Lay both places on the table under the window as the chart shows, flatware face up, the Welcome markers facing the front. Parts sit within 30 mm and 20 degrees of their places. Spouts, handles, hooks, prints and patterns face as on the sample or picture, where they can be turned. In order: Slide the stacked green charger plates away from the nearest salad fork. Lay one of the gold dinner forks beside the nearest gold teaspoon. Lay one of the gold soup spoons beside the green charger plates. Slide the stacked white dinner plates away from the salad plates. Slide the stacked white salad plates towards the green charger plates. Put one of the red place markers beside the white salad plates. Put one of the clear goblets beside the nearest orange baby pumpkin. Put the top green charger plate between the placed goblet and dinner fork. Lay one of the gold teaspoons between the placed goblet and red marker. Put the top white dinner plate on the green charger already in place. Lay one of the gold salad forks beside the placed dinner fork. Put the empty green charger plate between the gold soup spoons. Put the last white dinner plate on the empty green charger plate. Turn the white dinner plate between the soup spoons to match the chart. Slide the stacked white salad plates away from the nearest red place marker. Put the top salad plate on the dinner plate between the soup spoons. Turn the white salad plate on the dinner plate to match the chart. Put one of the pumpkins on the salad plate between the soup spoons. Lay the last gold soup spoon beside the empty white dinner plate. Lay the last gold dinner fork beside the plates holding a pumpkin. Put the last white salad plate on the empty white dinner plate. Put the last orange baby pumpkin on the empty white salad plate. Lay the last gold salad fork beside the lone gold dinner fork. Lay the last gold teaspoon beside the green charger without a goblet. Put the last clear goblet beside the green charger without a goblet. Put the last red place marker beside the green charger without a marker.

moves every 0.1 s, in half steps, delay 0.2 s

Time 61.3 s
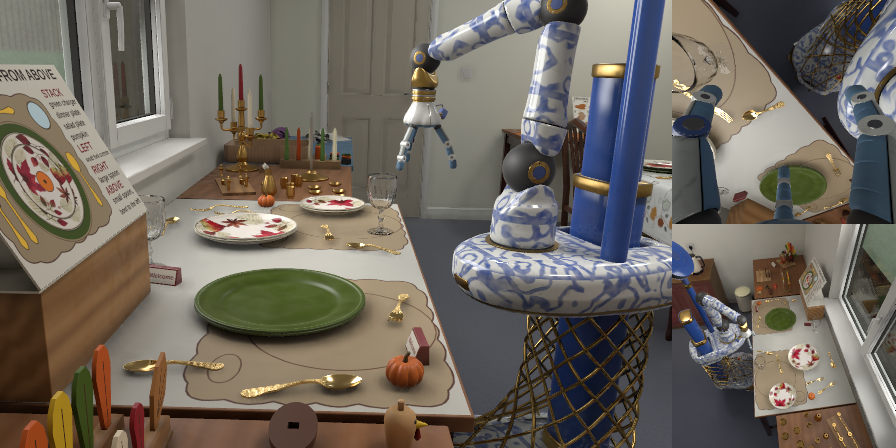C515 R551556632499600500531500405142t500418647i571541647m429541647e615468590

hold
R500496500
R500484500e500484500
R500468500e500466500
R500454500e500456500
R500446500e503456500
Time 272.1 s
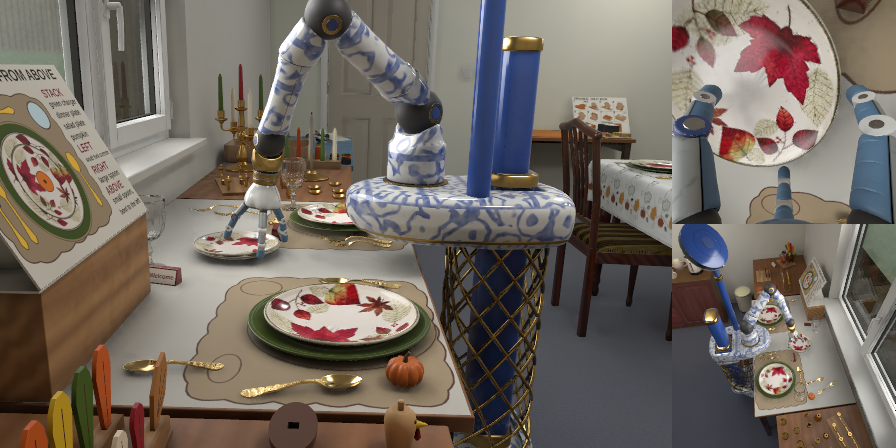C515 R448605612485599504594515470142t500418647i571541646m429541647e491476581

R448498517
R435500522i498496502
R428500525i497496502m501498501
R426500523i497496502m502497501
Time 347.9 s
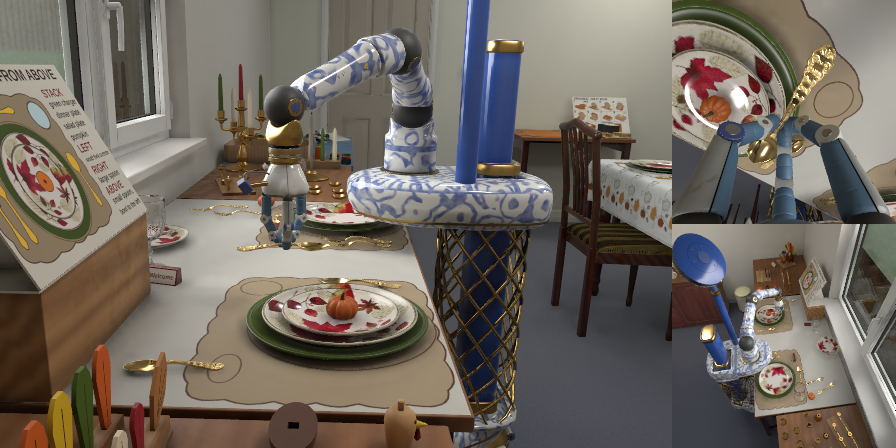C515 R475579531500600498479502598003t500486647i506504646m495504647e530492586

hold
hold
hold
hold
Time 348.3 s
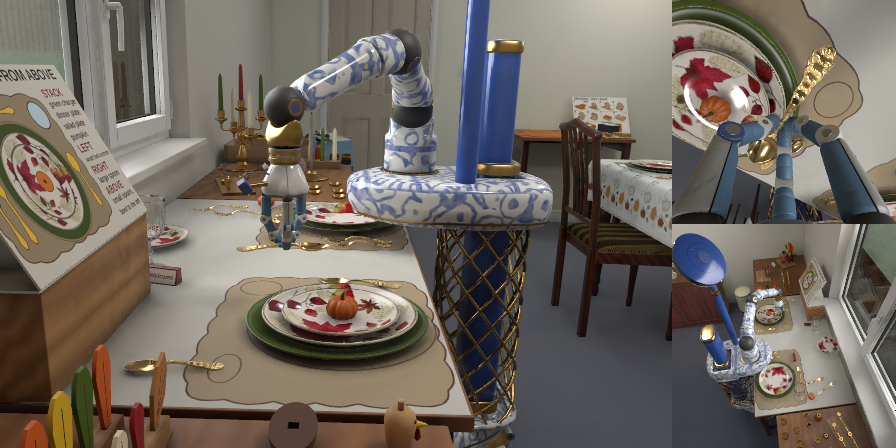C515 R475579531500600498479502598003t500486647i506504646m495504647e530492586

R484494516500506500500
R464488533500514500500
R441482554500522500500
R429480567500528500500
R422478577500532500500
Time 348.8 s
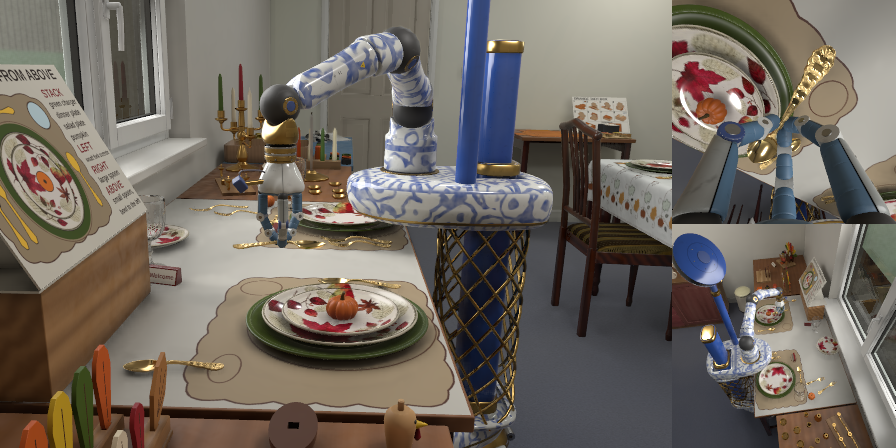C515 R470578535500600498485502599003t500486647i506504646m495504647e527490587

R423476583500534500500
R427476588500534500500
R431476593502534501500
R435478594502534501500
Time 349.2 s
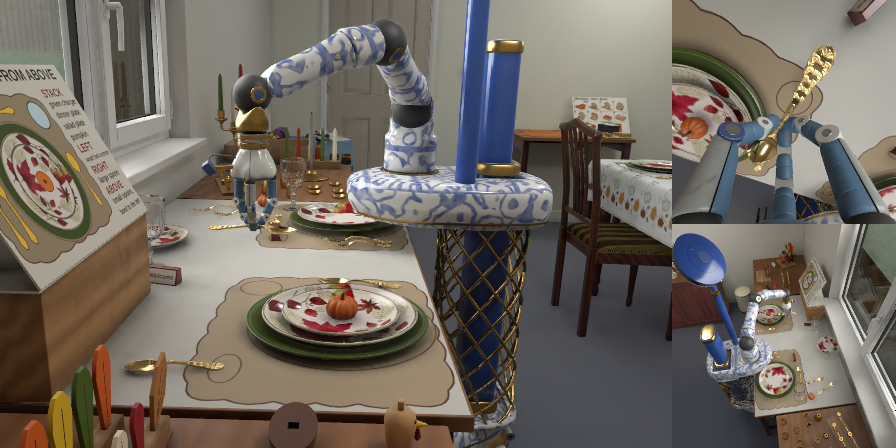C515 R452573554499600498511502599003t500486647i506504646m495504647e520485592

R438478596500534500500
R444478598500534500500
R447478600500534500500
R452478604503534500500
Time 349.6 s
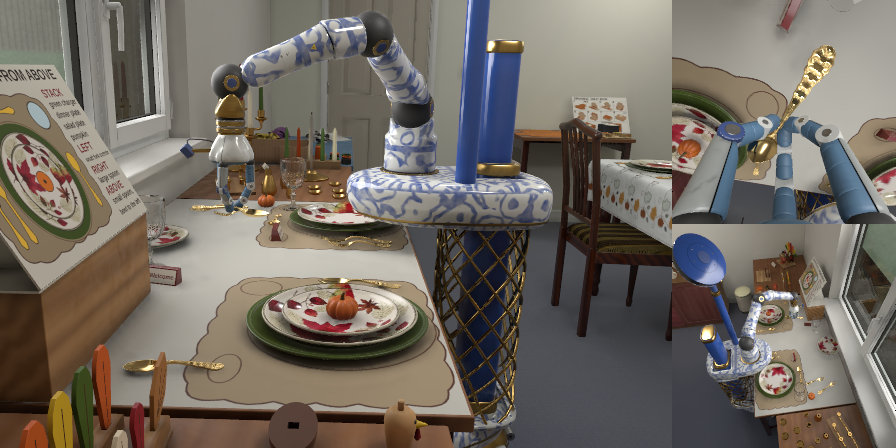C515 R440569571499600498532502595003t500486647i506504646m495504647e513481598

R456478606503536500500
R462480608502536501500
R465480610500536500500
R470480609500536500500
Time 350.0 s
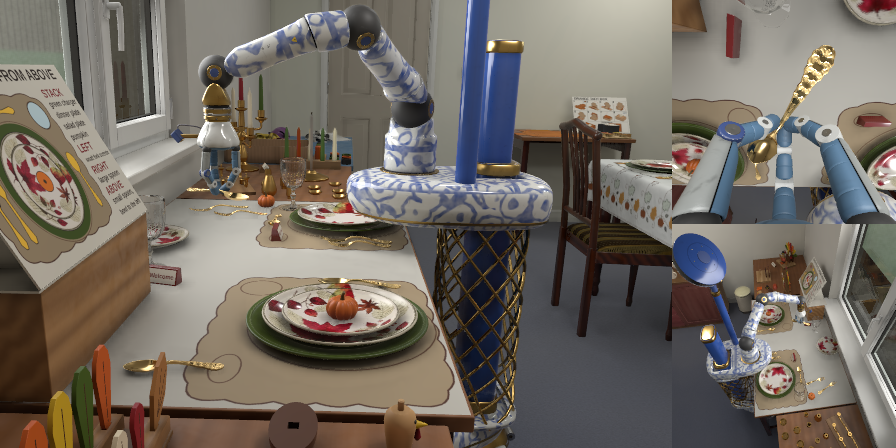C515 R429565596499600499558502582003t500486647i506504646m495504647e507478604

R476480611500536500500
R483480613502536501500e478492526
R485480613503536500500
R491482612501538498500
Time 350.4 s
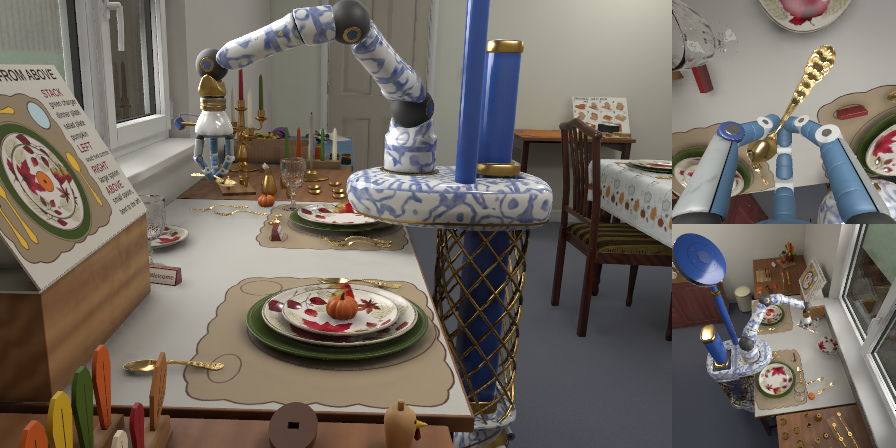C515 R424561616498600498575502566003t500486647i506504646m495504647e502475611

R496482615500538500500
R503484616500538500500
R509484615503538500500
R514484614503538500500
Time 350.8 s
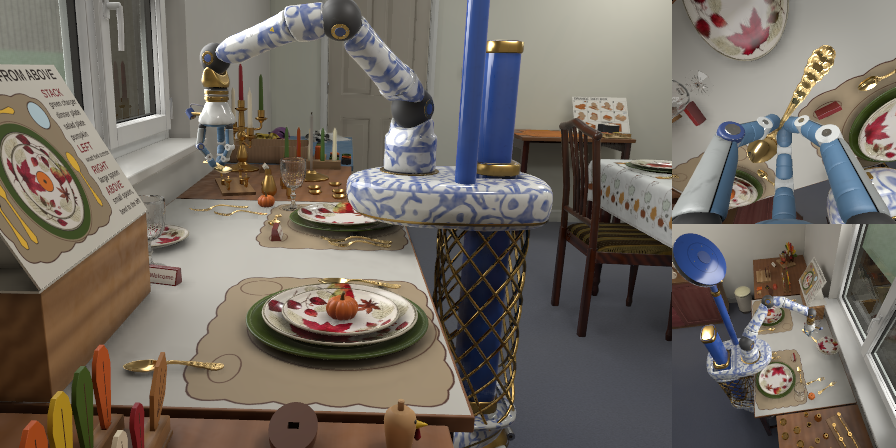C515 R423558640498600499590502544003t500486647i506504646m495504647e498473618

R519484614500540500500
R524486611500540500500
R529488610501540498500e482496532
R536488607503540500500e483498530
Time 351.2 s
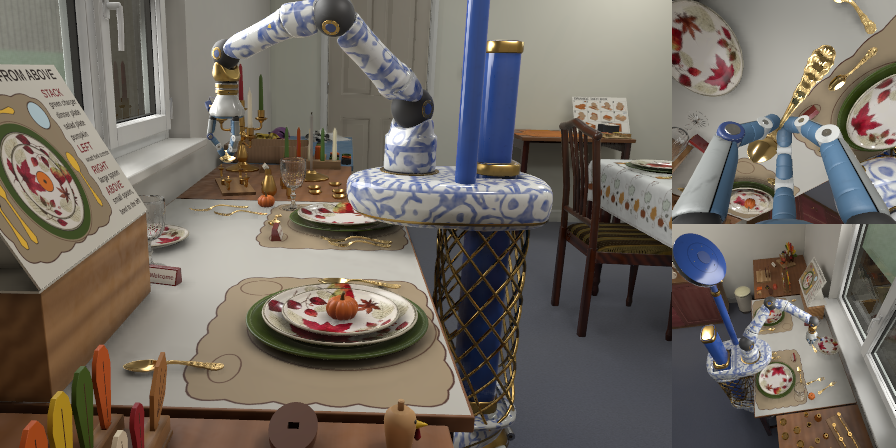C515 R426555664498600499599502517003t500486647i506504646m495504647e494470626

R540490605502540501500e484496533
R545490602500538500500
R549492600501540498500
R553494595501540498500
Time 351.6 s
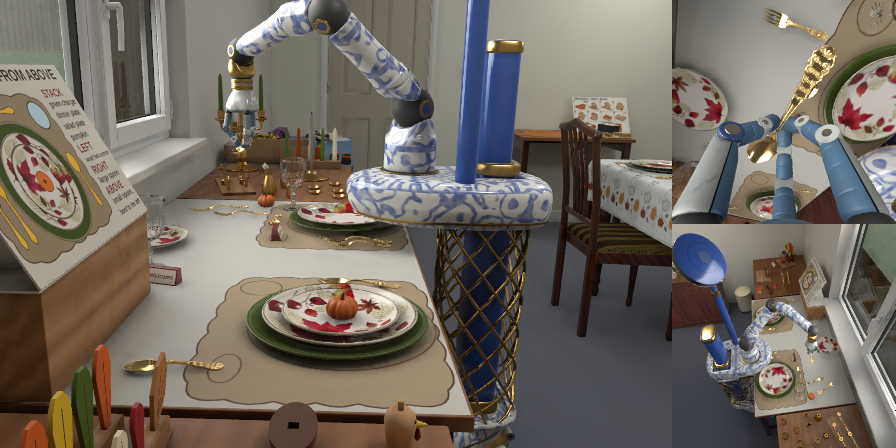C515 R433553686498600500599502488003t500486647i506504646m495504647e491469633

R558494591503540500500
R563496587500540500500
R566498582500540500500
R569500579501540498500
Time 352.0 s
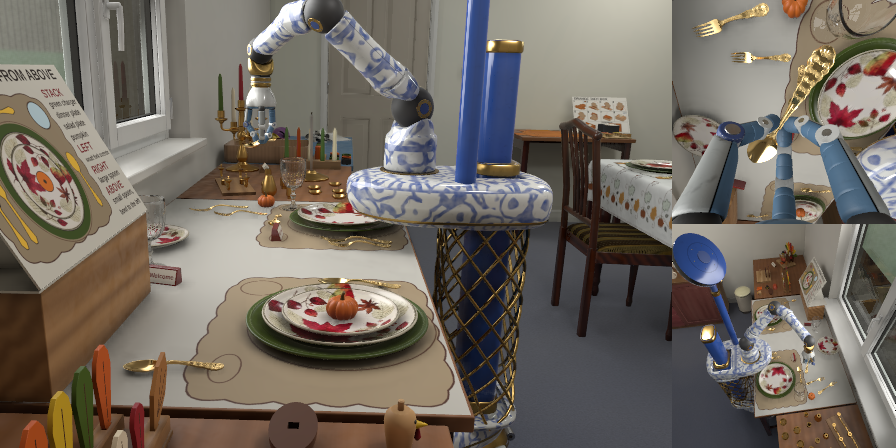C515 R445551706498600500592502460003t500486647i506504646m495504647e489468642

R572502574501540498500
R576504569501540498500e487506535
R578506566501540498500e489506536
R578508559501538498500e490506537
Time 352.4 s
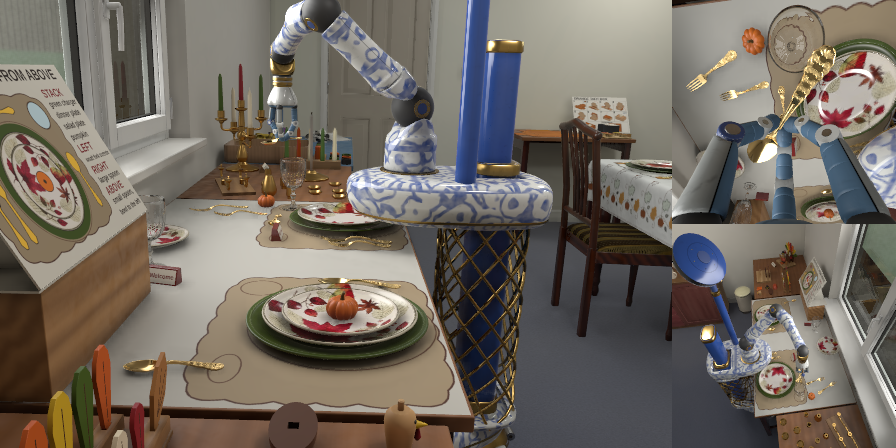C515 R460552723498600500576501435003t500486647i506504646m495504647e487468650

R581512556500538500500e494504540
R584516551500540500500e492504541
R585520546501540498500e492506541
R587526540501540498500e491508543
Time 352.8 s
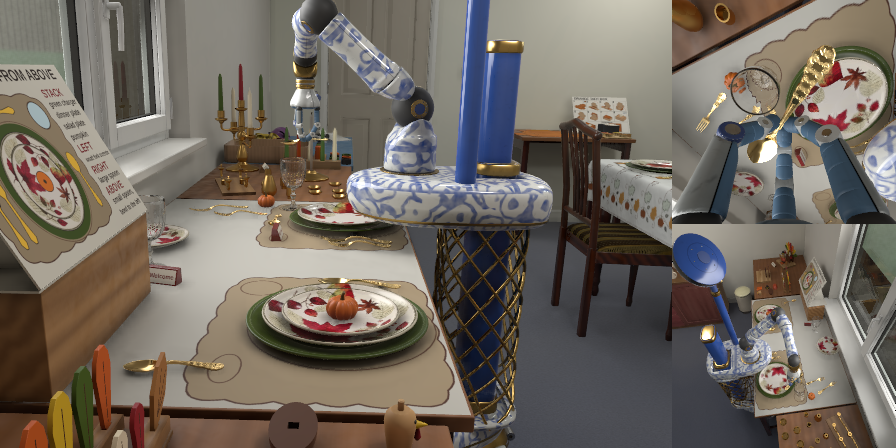C515 R476554735498600500555501417003t500486647i506504646m495504647e485469659

R587532536501540498500e490512547
R589542530501540498500e491516550
R587552526501538498500e492520556
R579568520500536500500e488528561
